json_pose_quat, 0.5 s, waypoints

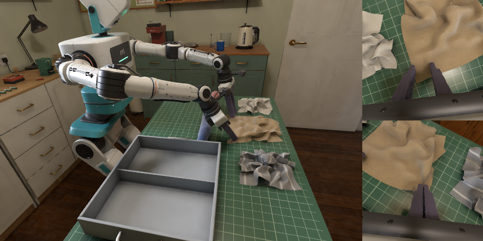R 669 -191 18, 53 19 -83, 34 -94 0, 2. L 676 7 30, 27 -7 -96, -26 -97 0, 36. Base. Camera 589 -904 508, -17 85 -50, 98 17 -5
{"right": {"position": [0.669, -0.191, 0.018], "rotation": [0.050, -0.942, -0.165, -0.288], "gripper": 0.002}, "left": {"position": [0.676, 0.007, 0.030], "rotation": [0.017, 0.982, -0.129, 0.138], "gripper": 0.036}, "base": [0.000, 0.000, 0.000]}

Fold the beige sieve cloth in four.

{"right": {"position": [0.669, -0.191, 0.016], "rotation": [0.050, -0.942, -0.165, -0.287], "gripper": 0.003}, "left": {"position": [0.674, 0.005, 0.024]}}
